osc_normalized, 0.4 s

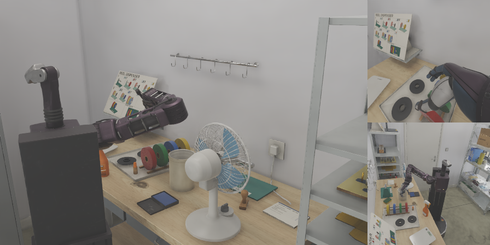R 352 -440 274, 49 37 -79, 48 -87 -12, 59, tips 13 4 105, 20 75 105, 5 75 105, -9 34 56, -18 33 50. Base. Camera -1240 52 783, 87 -38 -31, -41 -91 -1

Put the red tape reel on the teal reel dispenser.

[0.030, -0.107, -0.274, -0.102, 0.344, -0.234, 0.35, 0.003, 0.078, -0.009, -0.003, -0.058, 0.001, 0.000, -0.040, -0.002, 0.000, -0.001, -0.011, -0.001, 0.000, -0.007, 0.000, 0.000, 0.000]
